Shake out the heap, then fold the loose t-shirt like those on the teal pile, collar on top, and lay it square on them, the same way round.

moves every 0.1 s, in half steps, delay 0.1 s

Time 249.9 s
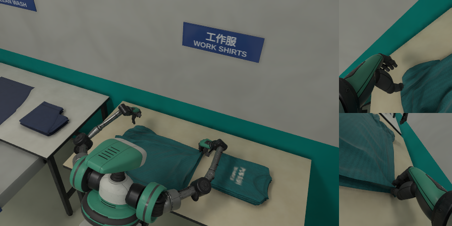C540 R563876593494598519431482571000t514537625i522552626m502550627r487548622l472549609e548840495 L449854648504600509459510409054t515488625i521419625m504419625r487419621l473416609e371839576

L507540527
L502514508
L499500498500500500500
hold
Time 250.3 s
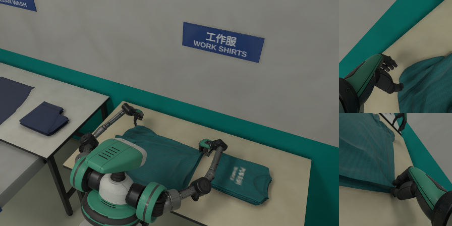C540 R563876593494598519431482571000t514537625i522552626m502550627r487548622l472549609e548840495 L450863654500600500457500410054t515488625i521419625m504419625r487419621l473416609e378839577

hold
hold
hold
L498498501
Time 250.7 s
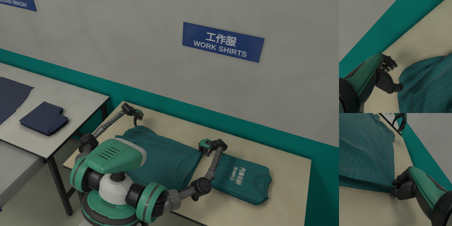C540 R563876593494598519431482571000t514537625i522552626m502550627r487548622l472549609e548840495 L450863654500600500457500410054t515488625i521419625m504419625r487419621l473416609e378839577

L499498502
L501498502
hold
hold
